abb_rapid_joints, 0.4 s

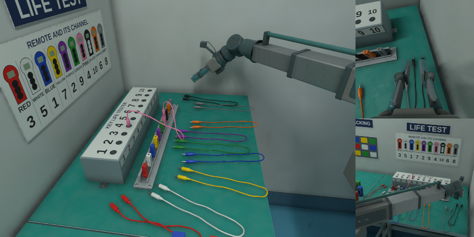R joints -42 90 140 140 36 -55 130, 625 664 120, 11 74 -66, 99 -16 -2, 20. Torso joints 579. Base. Camera -385 571 538, 83 15 -53, 16 -99 -4
MoveAbsJ [-42.0,90.1,140.0,140.0,36.1,-54.7,130.0], vmax, fine, tool0;
g_MoveTo 19.7;
Set_torso [578.9];
Set_base [0.0,0.0,0.0];

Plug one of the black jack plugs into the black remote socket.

MoveAbsJ [-40.8,85.3,133.3,133.3,41.3,-44.3,126.8], vmax, fine, tool0;
Set_base [-0.2,0.0,0.0];
